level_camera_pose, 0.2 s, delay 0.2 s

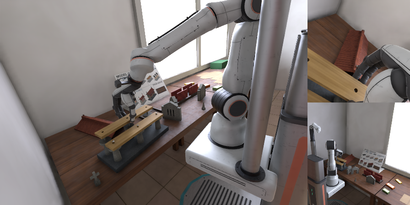R -172 313 629, -3 100 1, -75 -3 66, 50, tips 21 30 176, 34 101 178, 9 102 178, -14 61 79, -31 60 72. Base. Camera 1255, -5 38 92, 99 13 0
R457578407497600501425497566050t500500500i500500500m500500500r500500500l500500500 B500500500

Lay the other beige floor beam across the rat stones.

R457580407497600501425496566036t504531492i498485497m499485496r500500499l501500501
